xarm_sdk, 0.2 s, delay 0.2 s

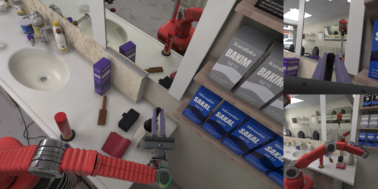R 650 -420 1200, 74 62 26, 64 -77 0, 23. Camera 203 -542 1853, 56 28 -78, 62 -77 17
arm.set_servo_cartesian([650.2, -420.3, 1199.7, -0.4, -74.9, -139.6])
arm.set_gripper_position(153)

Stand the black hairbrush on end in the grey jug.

arm.set_servo_cartesian([646.6, -423.8, 1111.4, 0.1, -74.2, -139.6])
arm.set_gripper_position(0)
